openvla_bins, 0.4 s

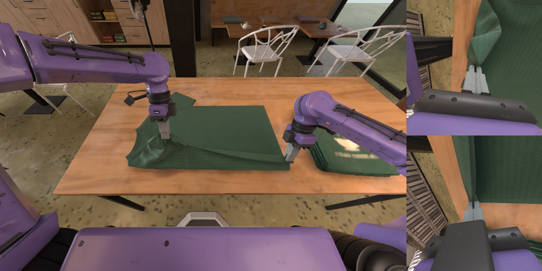R 335 84 528, 0 84 54, 0 -54 84, 3. L -135 -3 489, 0 84 54, 0 -54 84, 3. Base. Head 0 54. Camera 542, 0 -58 -81

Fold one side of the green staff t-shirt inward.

127 125 140 105 128 128 0 127 119 160 104 128 128 0 128 128 128 128 128
